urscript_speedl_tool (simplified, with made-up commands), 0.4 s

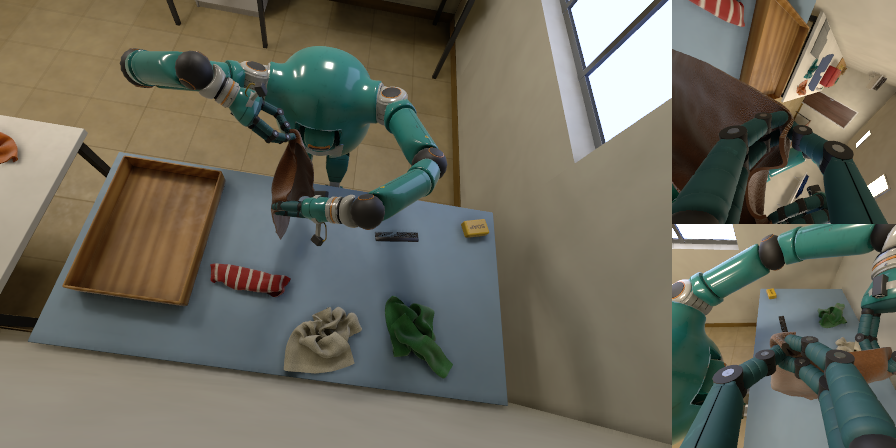R -57 632 494, 80 58 -16, -14 -8 -99, 0, tips 0 -6 145, 12 9 147, -12 0 143. L -70 694 321, -83 50 24, -55 -79 -27, 0, tips 0 7 146, 12 -4 147, -12 -4 147. Base. Camera 1117, 9 92 38, 99 -10 0

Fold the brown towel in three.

right: speedl(in_tool([0.022, -0.056, 0.077, -0.06, -0.09, -0.02]), a=5)
right: rq_move(255)
right: set_thumb([0.000, 0.000, 0.000])
right: set_index([0.000, 0.000, 0.000])
right: set_middle([0.000, 0.000, 0.000])
left: speedl(in_tool([-0.037, 0.009, -0.081, 0.07, 0.18, 0.46]), a=5)
left: rq_move(255)
left: set_thumb([0.000, 0.000, 0.000])
left: set_index([0.000, 0.000, 0.000])
left: set_middle([0.000, 0.000, 0.000])
set_base([0.000, 0.000, 0.000])
